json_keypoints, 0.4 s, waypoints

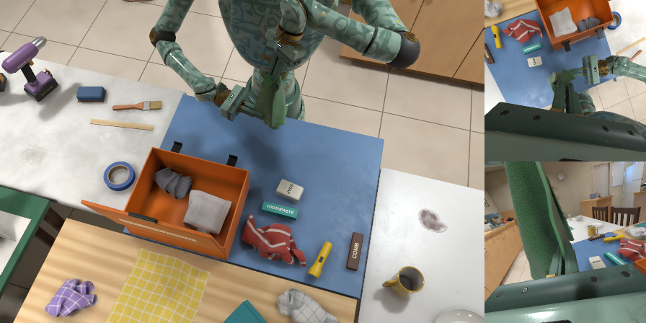R 401 34 231, 24 97 -3, 97 -24 0, 3. L 388 64 419, 28 -20 -94, -58 -81 0, 4. Base. Camera 1173 196 1368, -46 -14 -88, -25 97 -2
{"right": {"points": [372.2, -82.9, 234.5, 389.5, 36.4, 230.7, 411.9, 30.9, 230.7]}, "left": {"points": [354.0, 88.2, 531.8, 380.5, 54.5, 419.1, 394.5, 74.1, 419.1]}, "base": [0.0, 0.0, 0.000]}

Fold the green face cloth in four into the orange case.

{"right": {"points": [373.6, -89.4, 244.4, 391.1, 29.3, 233.9, 411.0, 24.6, 233.9]}, "left": {"points": [353.0, 93.9, 530.1, 380.7, 57.1, 418.7, 394.3, 75.0, 418.4]}, "base": [-0.1, 0.0, 0.000]}
